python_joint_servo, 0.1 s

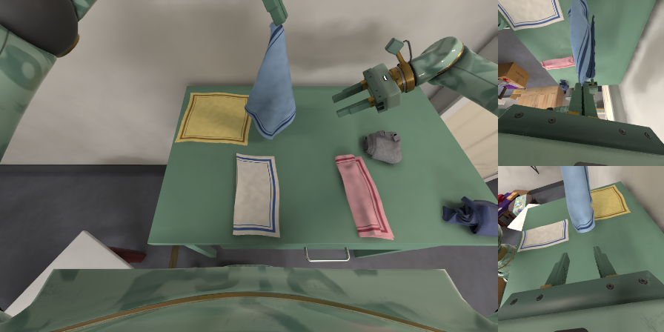R joints 79 54 -77 74 -70 84 -108, 555 -246 940, 0 82 -58, 100 -1 -1, 46. L joints 108 4 -73 49 147 -107 -30, 576 -57 1137, -12 -55 -83, 92 -37 11, 2. Torso joints 285. Base. Head 0 60. Camera 155 0 1303, 50 0 -87, 0 -100 0
right.servo_j([1.383, 0.950, -1.340, 1.289, -1.218, 1.465, -1.884])
right.gripper.move(0.046)
left.servo_j([1.891, 0.062, -1.279, 0.850, 2.572, -1.871, -0.520])
left.gripper.move(0.002)
torso.move(0.285)
base.move(0.000, 0.000, 0.000)
head.move(0.001, 1.047)

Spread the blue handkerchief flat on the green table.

right.servo_j([1.377, 0.973, -1.332, 1.353, -1.215, 1.433, -1.839])
left.servo_j([1.898, 0.040, -1.272, 0.826, 2.593, -1.969, -0.601])
left.gripper.move(0.000)
